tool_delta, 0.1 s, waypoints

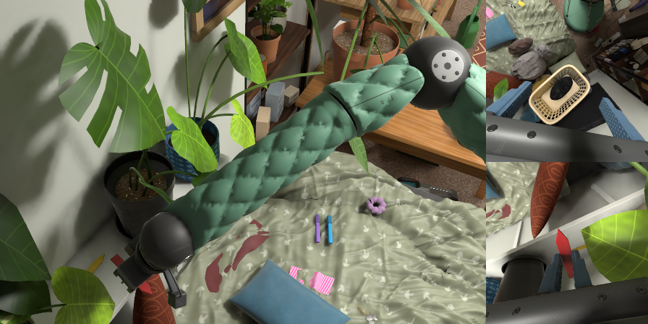R -199 838 524, -41 88 25, -64 -8 -77, 17. L 319 641 155, 0 100 0, 28 0 -96, 110. Camera 2160, 0 71 70, 100 -1 0

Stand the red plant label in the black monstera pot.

R470502446499483524495 L500500500500500500500
